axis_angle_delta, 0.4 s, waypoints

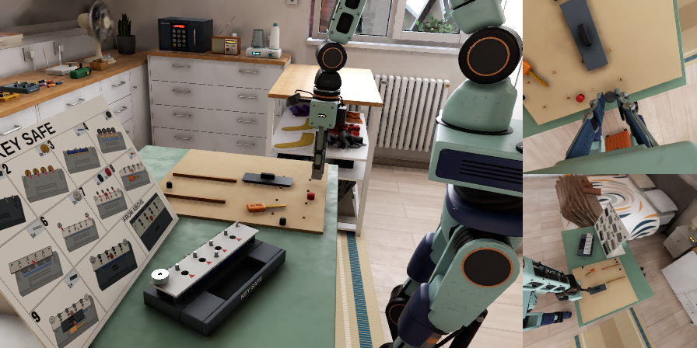R 354 -5 58, 1 -1 -100, 13 -99 1, 25. Base. Camera 120 995 476, 33 -86 -40, -92 -38 5

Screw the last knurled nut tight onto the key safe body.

position: 0.4 3.1 5.7; rotation: 0.00 0.04 1.00 14.1; gripper: 1.4
